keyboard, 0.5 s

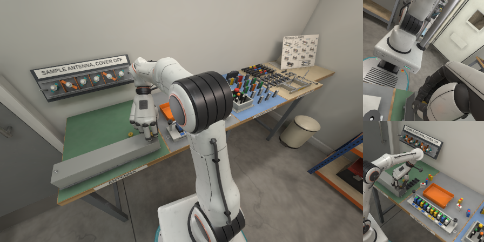R -136 508 420, 1 100 -2, 8 -2 -100, 0, tips 34 58 173, 32 75 175, 8 85 177, -14 61 79, -31 59 72. Base. Camera 611, 0 71 70, 100 0 0

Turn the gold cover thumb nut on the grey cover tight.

> x1 thumb -5 -4 3 index 0 -1 1 middle 0 2 3
